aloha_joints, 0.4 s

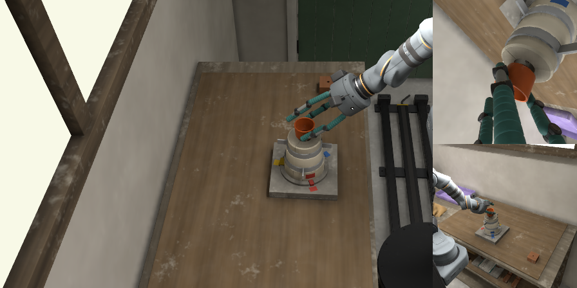R joints -75 112 10 139 100 37 -60, 517 28 233, 77 5 -64, -64 -3 -77, 62. Torso joints 798. Base. Camera 493 1037 1290, 18 -65 -74, -98 -13 -12
[-1.315, 1.947, 0.172, 2.427, 1.752, 0.642, -1.045, 0.49, 0.798, 0.000, 0.000, 0.000]

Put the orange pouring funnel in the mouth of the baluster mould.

[-1.314, 1.952, 0.182, 2.426, 1.759, 0.649, -1.063, 0.18, 0.798, 0.000, 0.000, 0.000]
